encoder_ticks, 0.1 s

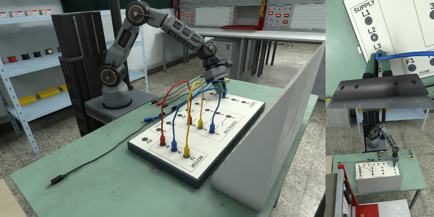R joints -32 25 101 -36 36 68, 543 228 65, 50 -9 -86, -18 -98 0, 12. Torso joints 341. Base. Camera 906 -589 431, -59 66 -46, 76 64 -5
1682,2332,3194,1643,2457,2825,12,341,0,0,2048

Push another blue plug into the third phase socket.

1683,2356,3199,1626,2437,2846,0,341,0,0,2048
